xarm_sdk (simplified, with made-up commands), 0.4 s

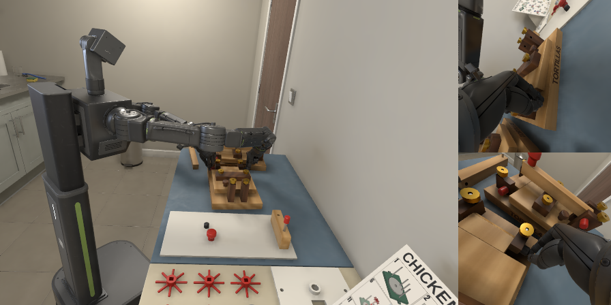R 536 -443 909, -29 -3 -96, 65 73 -22, 0, tips 11 34 103, 15 43 106, 5 37 57, -8 35 51, -18 34 46. L 401 -323 907, 25 -23 -94, 6 97 -22, 0, tips 15 -36 103, 21 -40 105, 4 -31 100, -9 -36 47, -18 -35 43. Base. Camera -375 -1063 1469, 71 58 -41, 66 -74 10
right.set_servo_cartesian([535.9, -442.6, 908.6, -166.9, -10.9, 135.7])
right.set_gripper_position(0)
right.move_thumb(11.2, 34.5, 103.1)
right.move_index(14.6, 43.5, 105.7)
right.move_middle(5.3, 36.8, 56.8)
right.move_ring(-8.4, 34.7, 50.6)
right.move_little(-18.3, 33.7, 45.7)
left.set_servo_cartesian([401.3, -322.8, 906.9, -166.9, 14.9, -179.9])
left.set_gripper_position(0)
left.move_thumb(14.8, -35.8, 103.3)
left.move_index(20.9, -40.3, 105.0)
left.move_middle(4.0, -31.1, 99.6)
left.move_ring(-8.5, -36.3, 47.1)
left.move_little(-18.3, -35.1, 42.9)
base.move(0.0, 0.0, 0.0)

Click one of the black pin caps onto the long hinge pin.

right.set_servo_cartesian([530.8, -437.7, 906.7, -166.8, -11.6, 136.1])
right.move_thumb(12.6, 37.5, 102.8)
right.move_index(16.0, 38.1, 103.8)
right.move_middle(5.4, 36.9, 56.3)
right.move_ring(-8.4, 34.6, 50.7)
right.move_little(-17.6, 33.6, 45.1)
left.set_servo_cartesian([404.7, -326.1, 904.0, -166.8, 15.2, -179.7])
left.move_thumb(14.5, -51.0, 96.8)
left.move_index(17.8, -32.6, 101.4)
left.move_middle(4.5, -33.4, 101.0)
left.move_ring(-8.6, -36.1, 47.6)
left.move_little(-17.9, -34.6, 43.5)
